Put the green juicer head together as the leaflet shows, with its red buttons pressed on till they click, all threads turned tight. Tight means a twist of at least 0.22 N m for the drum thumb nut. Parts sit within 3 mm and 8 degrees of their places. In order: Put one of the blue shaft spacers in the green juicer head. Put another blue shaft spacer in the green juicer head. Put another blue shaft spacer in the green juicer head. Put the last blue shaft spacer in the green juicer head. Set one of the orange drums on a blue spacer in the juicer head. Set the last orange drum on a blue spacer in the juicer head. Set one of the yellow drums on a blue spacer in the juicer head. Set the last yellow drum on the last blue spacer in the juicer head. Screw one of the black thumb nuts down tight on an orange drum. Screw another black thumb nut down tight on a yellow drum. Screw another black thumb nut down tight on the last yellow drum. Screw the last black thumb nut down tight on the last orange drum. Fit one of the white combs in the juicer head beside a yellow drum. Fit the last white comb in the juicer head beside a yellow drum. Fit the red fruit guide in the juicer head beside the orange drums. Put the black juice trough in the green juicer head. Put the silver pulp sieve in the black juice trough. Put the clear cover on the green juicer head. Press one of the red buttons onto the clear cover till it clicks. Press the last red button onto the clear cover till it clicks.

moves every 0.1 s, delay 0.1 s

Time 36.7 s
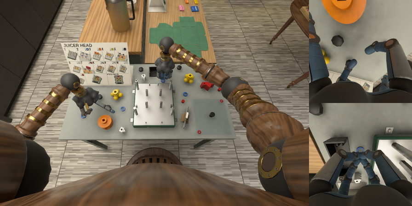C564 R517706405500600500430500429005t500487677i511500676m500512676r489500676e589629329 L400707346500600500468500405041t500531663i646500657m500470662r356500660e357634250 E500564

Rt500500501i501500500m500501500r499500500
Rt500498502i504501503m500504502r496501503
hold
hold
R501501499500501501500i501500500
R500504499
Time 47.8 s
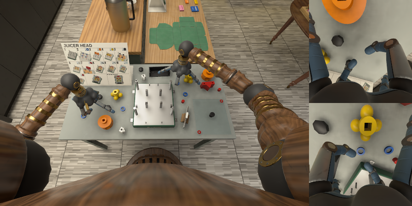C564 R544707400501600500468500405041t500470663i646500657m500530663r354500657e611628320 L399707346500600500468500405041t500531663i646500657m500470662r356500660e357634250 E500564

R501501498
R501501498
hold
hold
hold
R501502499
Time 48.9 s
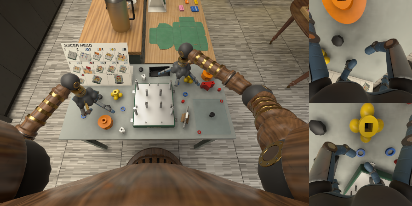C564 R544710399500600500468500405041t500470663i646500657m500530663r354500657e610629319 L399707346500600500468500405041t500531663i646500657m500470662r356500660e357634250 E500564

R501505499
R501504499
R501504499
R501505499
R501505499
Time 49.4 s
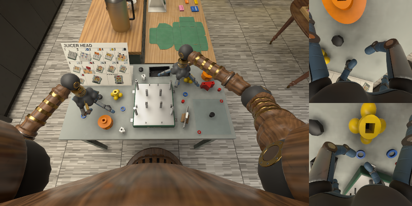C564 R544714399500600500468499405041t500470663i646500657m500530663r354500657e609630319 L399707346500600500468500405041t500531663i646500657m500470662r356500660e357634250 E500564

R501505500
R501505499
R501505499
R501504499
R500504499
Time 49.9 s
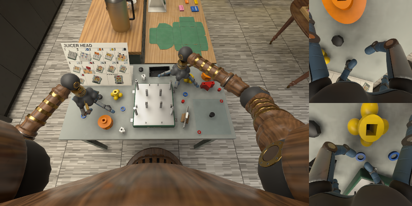C564 R544716400500600500469500405041t500470663i646500657m500530663r354500657e609631319 L399707346500600500468500405041t500531663i646500657m500470662r356500660e357634250 E500564

R500505499
R501504499
R501504499
R500504499
R500504499
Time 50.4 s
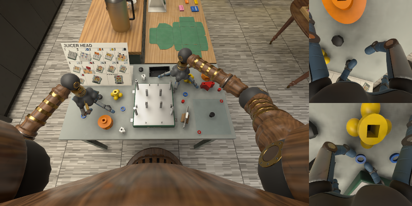C564 R544719400500600500469500405041t500470663i646500657m500530663r354500657e608632318 L399707346500600500468500405041t500531663i646500657m500470662r356500660e357634250 E500564

R501503499
R501503499
R501505499
R501499499
hold
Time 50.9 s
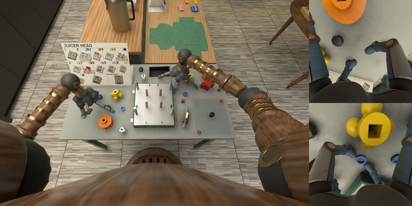C564 R544720400500600500469500405040t500470662i646500657m500530662r354500657e607632319 L399707346500600500468500405041t500531663i646500657m500470662r356500660e357635251 E500564

hold
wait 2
Rt500499501
R501499498
R500496498
R500495498
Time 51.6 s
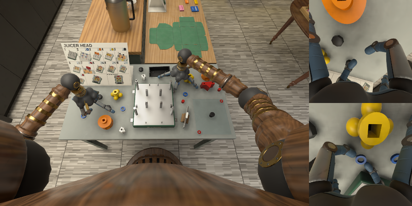C564 R544719399500600500468500405041t500469663i646500657m500530663r354500657e608632318 L399707346500600500468500405041t500531663i646500657m500470662r356500660e357634250 E500564

R501497499501500500500
hold
R500499499
hold
hold
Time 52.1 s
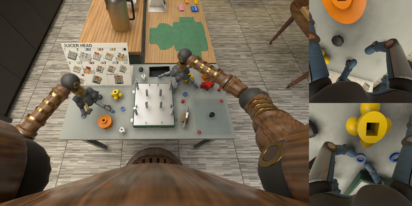C564 R544718399500600500468500405041t500469663i646500657m500530663r354500657e608632318 L399707346500600500468500405041t500531663i646500657m500470662r356500660e357634250 E500564

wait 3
Rt500505499m500496500
Rm500495500
Rt500505500
Rt500504500m500495500
Rt500504500m500495500
Rt500505500m500495500
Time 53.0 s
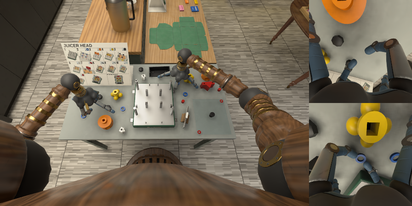C564 R544718399500600500468500405028t500477663i646500657m500524663r354500657e608632318 L399707346500600500468500405041t500531663i646500657m500470662r356500660e357634250 E500564

Rt500504500m500495500
Rt500500499m500498499
Rt500502498i496500503m500495497r504500503
Rt500502497i493500506m500495496r507500506
Rt500504498i492500506m500494497r508500506
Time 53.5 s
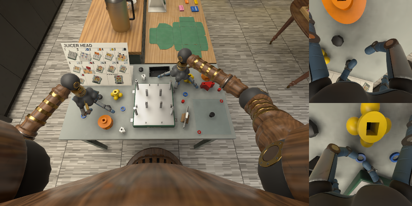C564 R544718399500600500468500405025t500478663i644500659m500522663r356500659e608632318 L399707346500600500468500405041t500531663i646500657m500470662r356500660e357634250 E500564

Ri492500506m500493496r508500506
Rt500505497i492500506r508500506
Ri492500505r508500505
Ri492500505r508500505
R501498500i492500505r508500505
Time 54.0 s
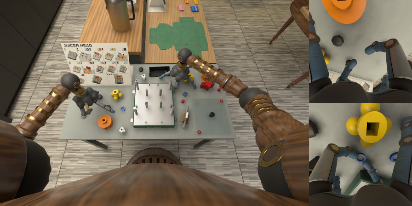C564 R544718399500600501468500405025t500478663i631500669m500522663r369500669e608632318 L399707346500600500468500405041t500531663i646500657m500470662r356500660e357634250 E500564

R501492500i492500505r508500505
R500484499i492500505r508500505
R501475499i491500504r509500504
R500467498i492500504r508500504
R498460496
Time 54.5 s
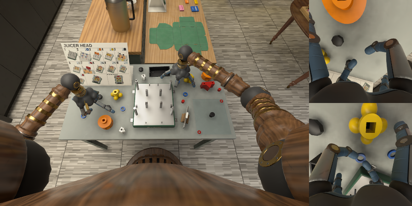C564 R544710399500600501468501405025t500478663i620500675m500522663r380500675e611629319 L399707346500600500468500405041t500531663i646500657m500470662r356500660e357634250 E500564

R494455493
R489450488499501500500
R483449482e502486511
R476455475499502500500e498489510
R469466468499502500500e496490511
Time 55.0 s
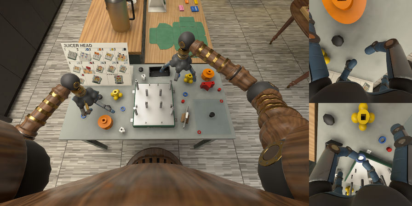C564 R537684393500600501467501406025t500478663i617500677m500522663r384500677e614623322 L399707346500600500468500405041t500531663i646500657m500470662r356500660e357634250 E500564

R463480462499502500500e494489513
R460492459499503500500e490492513
R461500461e488492513
R466507465498502500500e486499509
R475514474
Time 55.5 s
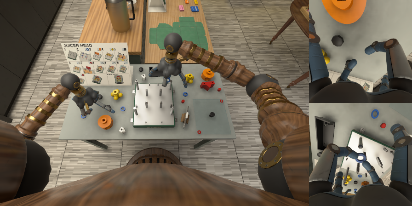C564 R515678372501600501462501407025t500478663i616500677m500522663r384500677e609619328 L399707346500600500468500405041t500531663i646500657m500470662r356500660e357635251 E500564

R485517483499501501500
R494514491
R499509497
R501504499
hold
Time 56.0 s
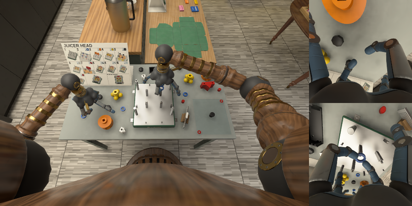C564 R511684367500600500461500408025t500478663i616500677m500522663r384500677e606623326 L400707346500600500468500405041t500531663i646500657m500470662r356500660e357635251 E500564

hold
R500501499
R500504499501500500500
R501507499
R501508499
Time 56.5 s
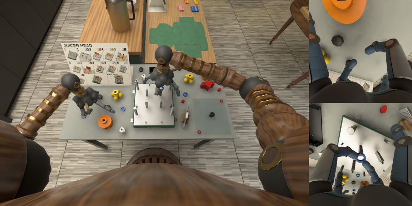C564 R511686367500600500461500408025t500478663i616500677m500522663r384500677e606624326 L400707346500600500468500405041t500531663i646500657m500470662r356500660e357635250 E500564

R501509499
R501509499
R501509499
R501510499
R501513499501500501500
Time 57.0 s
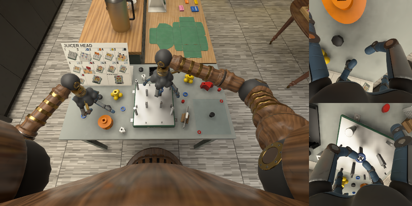C564 R511692367500600500461500408025t500478663i616500677m500522663r384500677e606626325 L400707346500600500468500405041t500531663i646500657m500470662r356500660e357635250 E500564

R501517499501500503500
R502521499501500504500
R502523499502500504500
R501519498
R502514499501500501500
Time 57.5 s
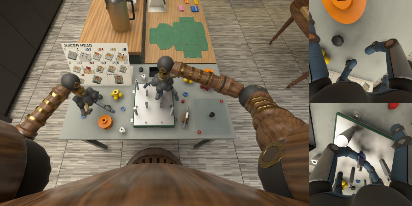C564 R511703367495600502462500408025t500478663i616500677m500522663r384500677e607631319 L400707346500600500468500405041t500531663i646500657m500470662r356500660e357635250 E500564

R501511499
R501508499
R501504499
hold
hold
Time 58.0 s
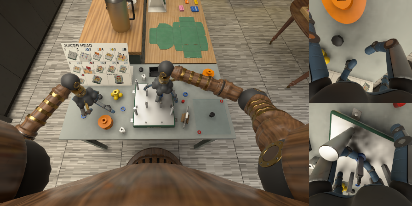C564 R511707367494600503462500408025t500478663i616500677m500522663r384500677e608633317 L400707346500600500468500405041t500531663i646500657m500470662r356500660e357635251 E500564

Rt500504498i499500500m500494496
Rt500501499m500498499
Rt500499500i501500500m500501500
Rt500498500i501500500m500502500
Rt500498500m500503500
Rt500497500m500503500
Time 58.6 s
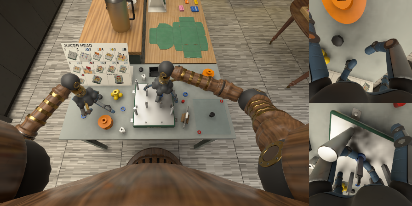C564 R511707367494600503462500408028t500476663i617500677m500523663r383500677e608633317 L400707346500600500468500405041t500531663i646500657m500470662r356500660e357635251 E500564

Rt500496500i505500497m500505500r495500497
Ri516500491r486500492
Ri520500489r484500491
Rt500499500i520500487r482500489
Ri514500489r486500491
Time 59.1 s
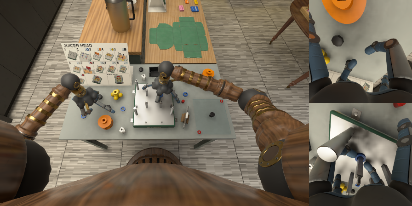C564 R511707367495600503461500408036t500472663i638500664m500528663r365500666e608633317 L400707346500600500468500405041t500531663i646500657m500470662r356500660e357635251 E500564

R500498499i506500495r488500491
R500497499i504500497r492500493
R501493499
R501488499i505500496r497500497
R501484499i505500496
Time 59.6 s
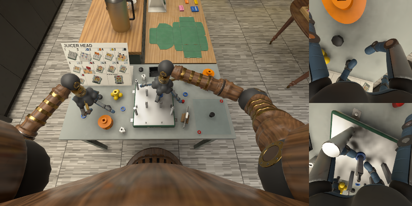C564 R511704367494600503461500408037t500472663i642500661m500528663r355500658e608632318 L400707346500600500468500405041t500531663i646500657m500470662r356500660e357635251 E500564

R501483499
R501489499
hold
R501499500
hold
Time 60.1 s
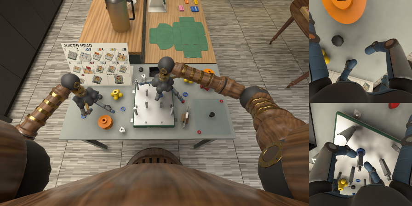C564 R511700367495600503462500408037t500472663i646500658m500528663r355500657e608630319 L400707346500600500468500405041t500531663i646500657m500470662r356500660e357635251 E500564

L501498499
L501491499
L501482499
L501473499e490489507
L501466499e481476513
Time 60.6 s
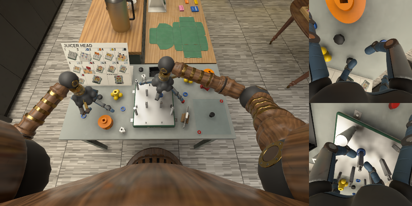C564 R511699367495600503462500408037t500472663i646500658m500528663r355500657e608630319 L400698346500600500468500405041t500531663i646500657m500470662r356500660e354632252 E500564

L500462499e481474514
L500460500e482472514
L501464499e481470514
L501471499e486477512
L502480499e494489508
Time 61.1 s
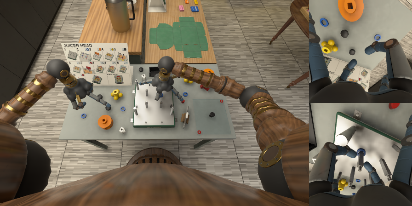C564 R511699367495600503462500408037t500472663i646500658m500528663r355500657e608630319 L399681346499600501468500405041t500531663i646500657m500470662r356500660e344617257 E500564

L501487499
L501494499
hold
L501499499
hold
R501498499t500498500m500502500 L500500499
R501490498 L496505496500503500500
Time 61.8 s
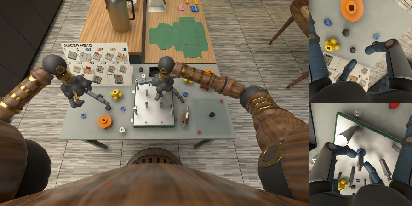C564 R511699367495600503462500408037t500472663i646500658m500528663r355500657e608630319 L400678346500600500468500405041t500531663i646500657m500470662r356500660e344616258 E500564

R501480499 L490512492500506500500
R503469499 L484521487500509500500
R507461499 L480529484500511500500
R524462502 L476536482500513500500
R541469504499501499500 L473540481500515500500
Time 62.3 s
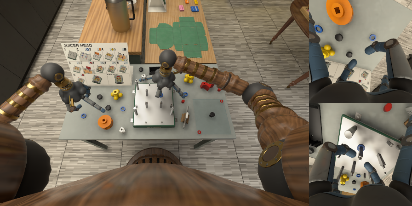C564 R516683368494600503462501408040t500470663i646500658m500530663r355500657e614625321 L390692339500600500451500413041t500531663i646500657m500470662r356500660e343615246 E500564

R555484505e536485485 L477536483501513500500
R561498505499501499500 L483529486501510500500
R563505505499501499500 L489520490500506501500
R562507506499501498500 L494513494500503501500
R562508506499501498500 L497507498500501500500
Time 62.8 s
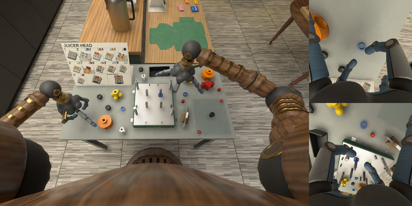C564 R547680371497600502460500408040t500470663i646500658m500530663r355500657e633619308 L380707333500600500437500422041t500531663i646500657m500470662r356500660e342614239 E500564

R561508505499501498500 L500502499
R560507505499501498500
R557506505499501499500
R549506504499501499500
R539507503500501498500
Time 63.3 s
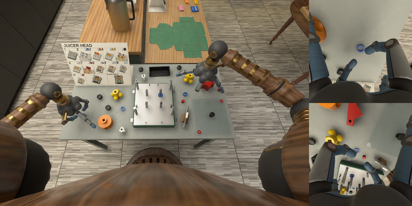C564 R576684374498600500458499409041t500470663i646500658m500530663r355500657e646615294 L380707333500600500437500422041t500531663i646500657m500470662r356500660e342614238 E500564

R526507502
R515506501500501499500
R507503500
hold
hold
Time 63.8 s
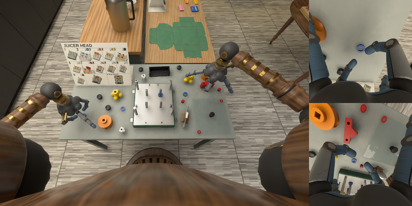C564 R587687375500600500457500410041t500470663i646500658m500530663r355500657e648614291 L380707333500600500437500422041t500531663i646500657m500470662r356500660e342614238 E500564

hold
R500500499
hold
R499500499 L499499500
hold
hold
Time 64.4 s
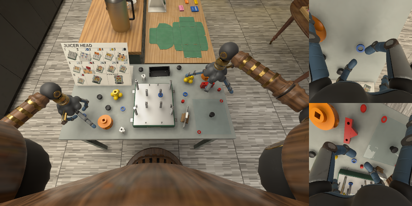C564 R586688375500600500457500410041t500470663i646500658m500530663r355500657e648614291 L380707333500600500437500422041t500531663i646500657m500470662r356500660e342614238 E500564

hold
L501506498
L501513498
L500520499
L499522500
L500517499
